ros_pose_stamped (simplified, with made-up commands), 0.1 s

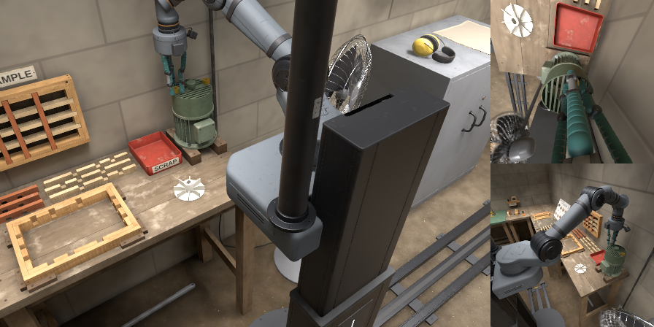R 671 33 258, 1 0 -100, 59 80 0, 24. Base. Camera -424 538 915, 62 -45 -64, -58 -81 1
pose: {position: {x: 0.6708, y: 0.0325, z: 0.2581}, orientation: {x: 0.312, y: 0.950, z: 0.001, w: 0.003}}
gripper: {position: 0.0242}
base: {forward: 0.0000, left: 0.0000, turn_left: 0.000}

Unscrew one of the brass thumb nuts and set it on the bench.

pose: {position: {x: 0.6703, y: 0.0334, z: 0.2579}, orientation: {x: 0.164, y: 0.986, z: -0.001, w: 0.006}}
gripper: {position: 0.0221}
